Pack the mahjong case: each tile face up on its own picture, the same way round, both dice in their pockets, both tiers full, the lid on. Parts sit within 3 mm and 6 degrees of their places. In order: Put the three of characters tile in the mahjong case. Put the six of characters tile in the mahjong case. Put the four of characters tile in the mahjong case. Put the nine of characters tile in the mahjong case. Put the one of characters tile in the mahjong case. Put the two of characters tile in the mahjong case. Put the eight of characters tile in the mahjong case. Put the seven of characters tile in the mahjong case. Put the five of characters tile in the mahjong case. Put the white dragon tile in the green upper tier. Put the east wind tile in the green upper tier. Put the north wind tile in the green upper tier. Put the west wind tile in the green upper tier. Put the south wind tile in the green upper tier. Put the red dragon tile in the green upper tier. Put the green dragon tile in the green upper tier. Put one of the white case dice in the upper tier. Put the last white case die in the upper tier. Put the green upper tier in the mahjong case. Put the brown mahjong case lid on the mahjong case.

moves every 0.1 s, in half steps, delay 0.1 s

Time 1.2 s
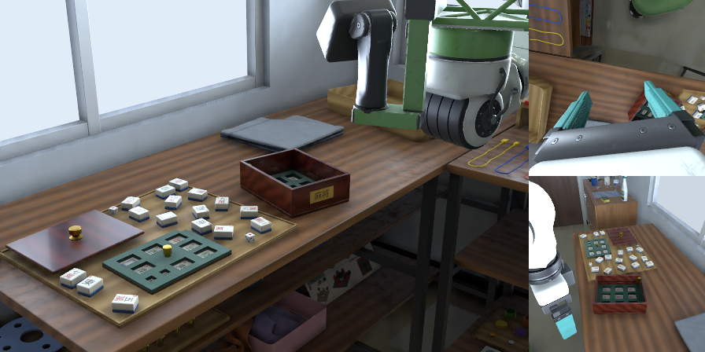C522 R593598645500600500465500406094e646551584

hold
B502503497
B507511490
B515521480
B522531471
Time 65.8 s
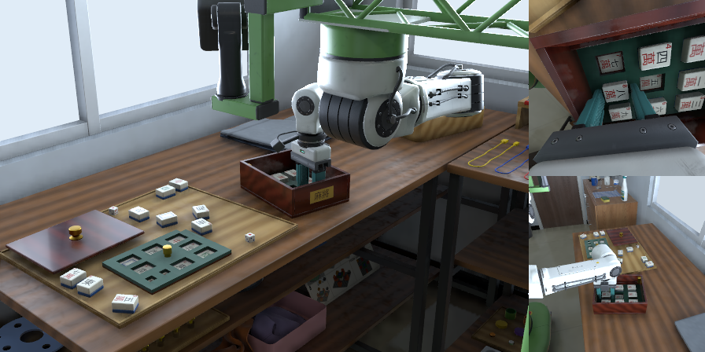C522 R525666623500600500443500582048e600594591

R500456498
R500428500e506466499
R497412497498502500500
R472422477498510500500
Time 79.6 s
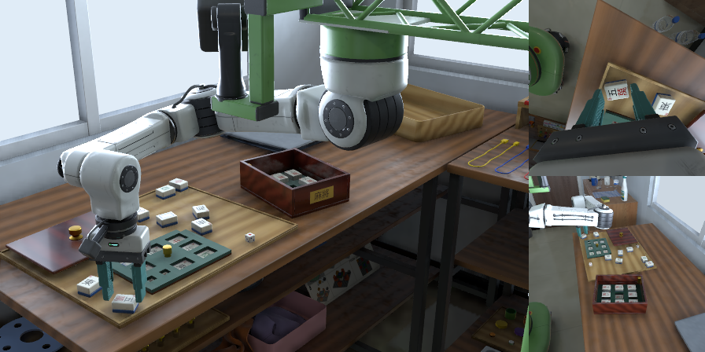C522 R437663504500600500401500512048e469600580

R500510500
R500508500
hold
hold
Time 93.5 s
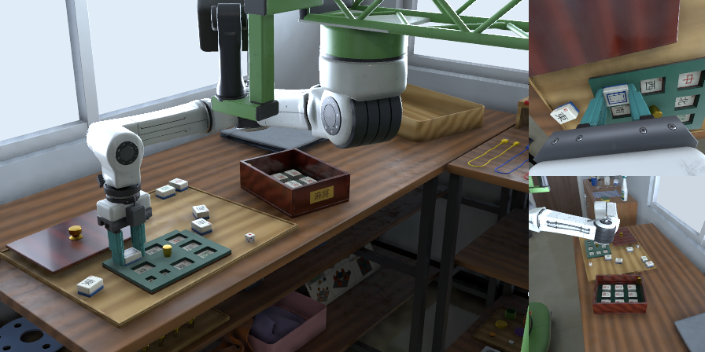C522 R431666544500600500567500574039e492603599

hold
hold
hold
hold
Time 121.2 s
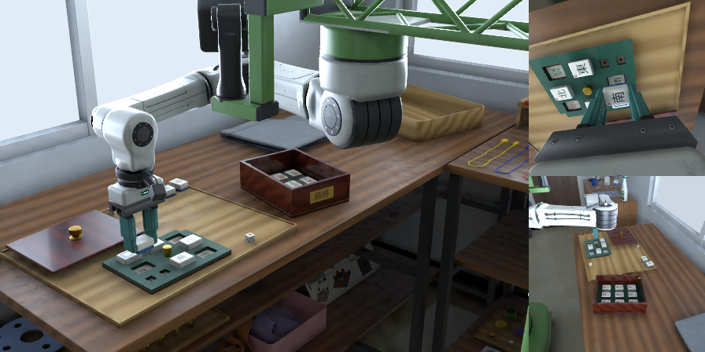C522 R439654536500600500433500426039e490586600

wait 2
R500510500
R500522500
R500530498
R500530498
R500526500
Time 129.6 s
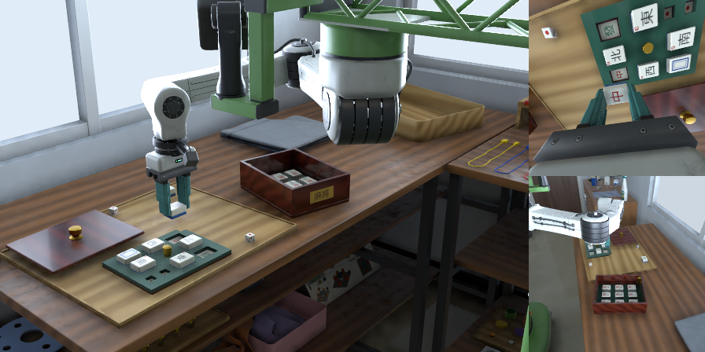C522 R451651569500600501431501428039e520584612

R499504494500498500500
hold
hold
hold
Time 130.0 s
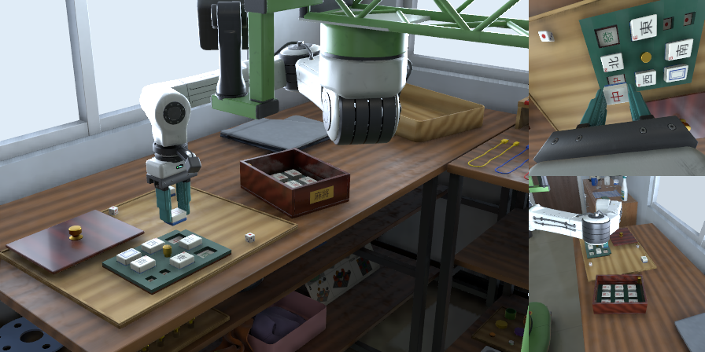C522 R451653567500600500433500426039e519585612

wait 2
R500512500
R500526500
R500532500
R500530500
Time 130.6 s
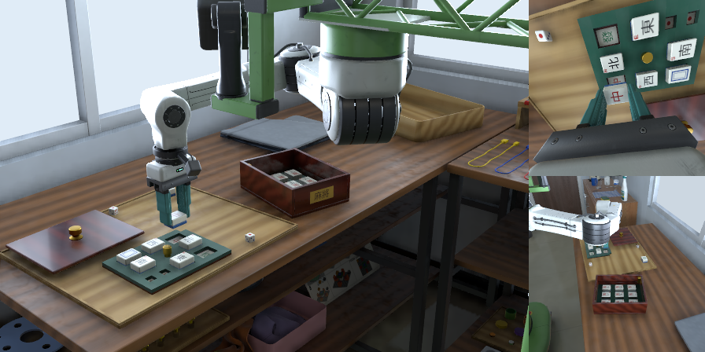C522 R451656567500600500433500426039e519586612

R500528500
R502526500
R500520500
R500514500
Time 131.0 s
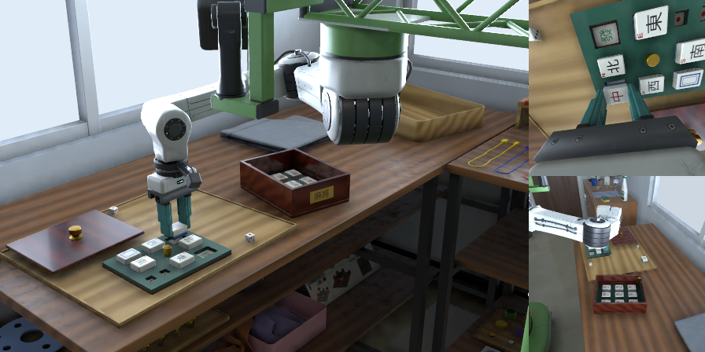C522 R451662567500600500433500426039e519590612

R500510500e504514501
R500506500
R500504500
R500502500
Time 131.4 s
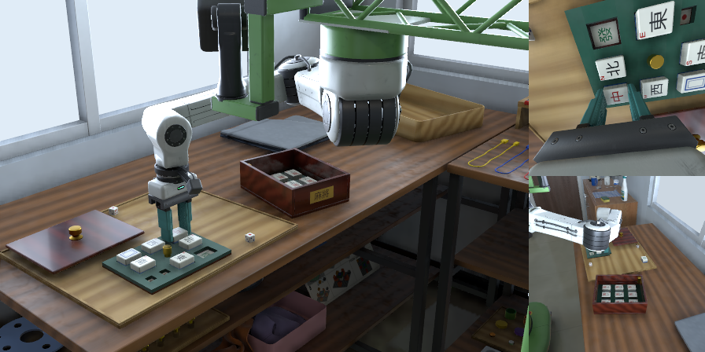C522 R451665567500600500433500426039e519592612

hold
hold
hold
R500500500500500500510
R500500500500500500509
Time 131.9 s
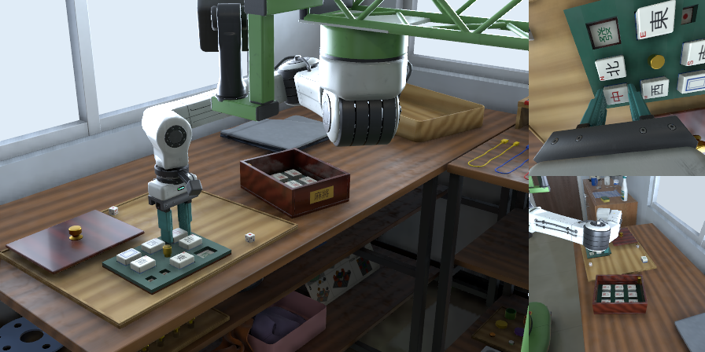C522 R451665567500600500433500426039e519592612

hold
hold
hold
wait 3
R500480500
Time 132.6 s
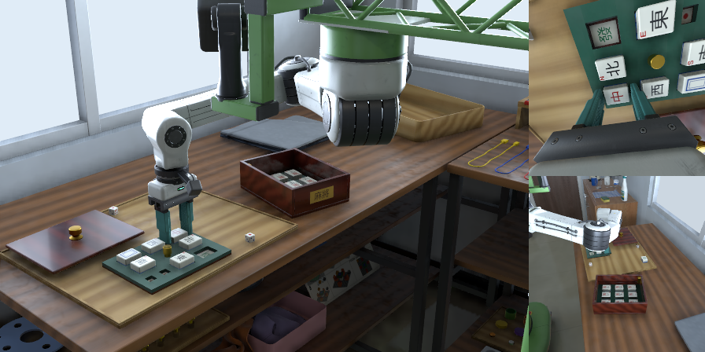C522 R451665567500600500433500426048e519592612

R499462504
R494452534
R487456565
R479472598500502500500
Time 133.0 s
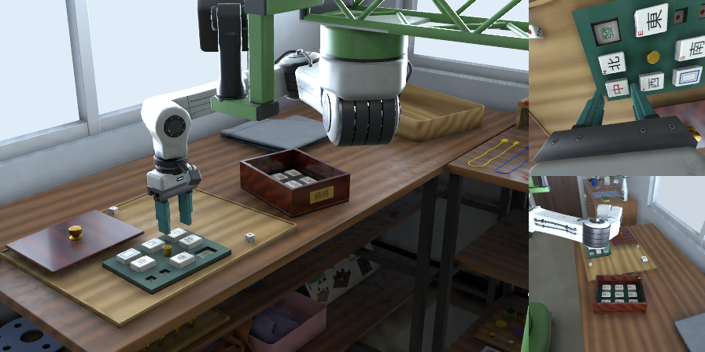C522 R451659569500600500433500426048e520588612

R473488617
R471500627500504500500
R470502629
R472504629
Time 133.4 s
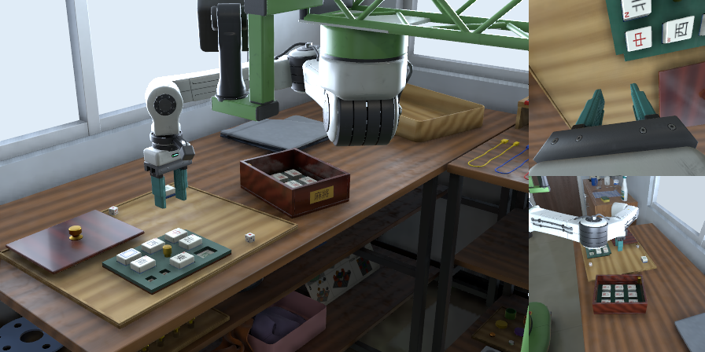C522 R445655592500600500432500427048e524586613

R473506625502502500500
R473510617
R476512601
R484518570
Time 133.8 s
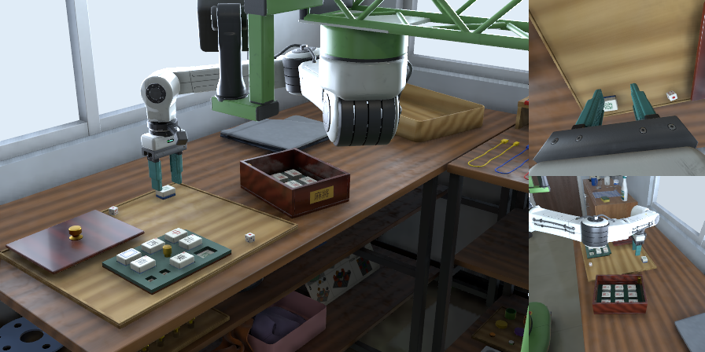C522 R439657618501600500431500428048e520587612

R491522539502502500500
R494516515
hold
R500500500
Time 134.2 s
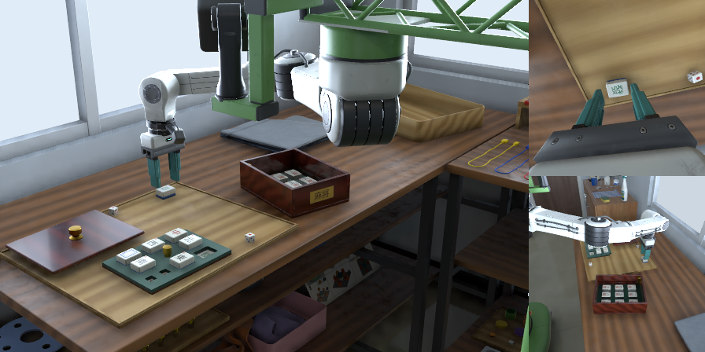C522 R437660629500600500430500429048e516590611

hold
hold
hold
R498508500
R498518500
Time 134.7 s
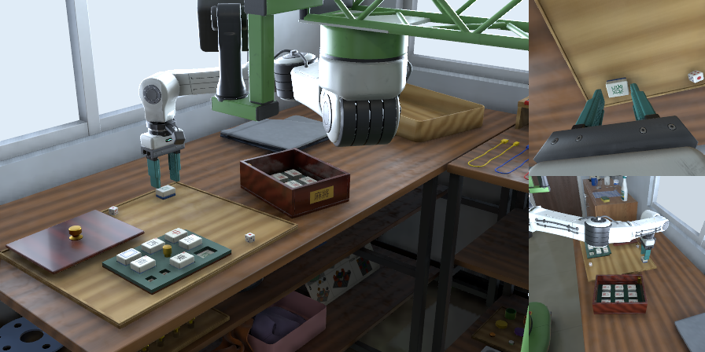C522 R437660629500600500430501428048e516590611

R500524498
R500522498
R500518500
R500514500500500500480
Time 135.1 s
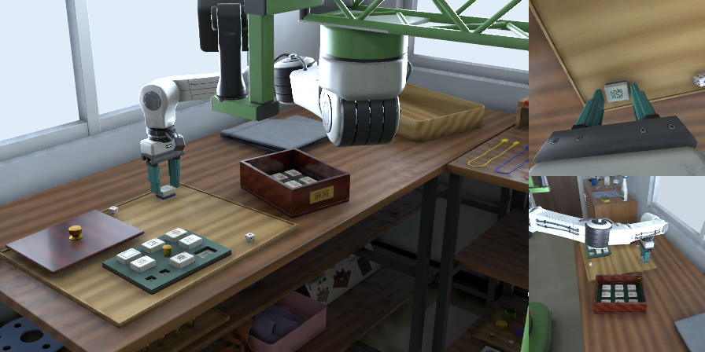C522 R437665629500600500430500429048e516592611

R500510500
R500506500
hold
hold
